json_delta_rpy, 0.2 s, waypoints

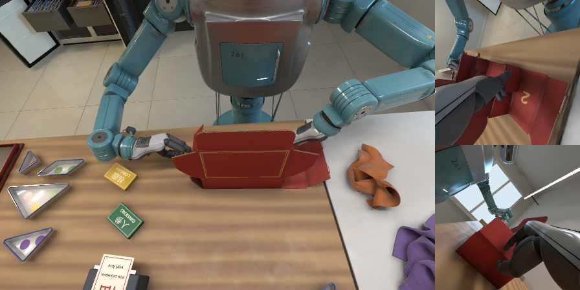R 505 -175 81, 2 73 -69, -6 69 73, 15, tips 15 25 124, 16 67 125, 6 44 74. L 496 146 59, 40 14 -91, 20 95 23, 0, tips 64 -96 80, 23 -81 105, 5 -84 111. Base. Camera 808 -10 633, -52 -11 -84, -10 99 -7

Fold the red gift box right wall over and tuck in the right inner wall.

{"right": {"position": {"x": -3.5, "y": 40.8, "z": -0.1}, "rotation": {"roll": -10.5, "pitch": -1.0, "yaw": 0.1}, "grip": 0.17, "thumb": {"thumb_x": 0.2, "thumb_y": -0.1, "thumb_z": 0.0}, "index": {"index_x": -1.0, "index_y": 3.0, "index_z": 0.0}, "middle": {"middle_x": 0.5, "middle_y": 0.2, "middle_z": 0.3}}, "left": {"position": {"x": -1.1, "y": 2.0, "z": -7.3}, "rotation": {"roll": 1.7, "pitch": 0.4, "yaw": 0.4}, "thumb": {"thumb_x": -0.3, "thumb_y": -0.4, "thumb_z": 0.1}, "index": {"index_x": 0.5, "index_y": -1.2, "index_z": 0.5}, "middle": {"middle_x": 0.9, "middle_y": -1.7, "middle_z": 1.3}}}
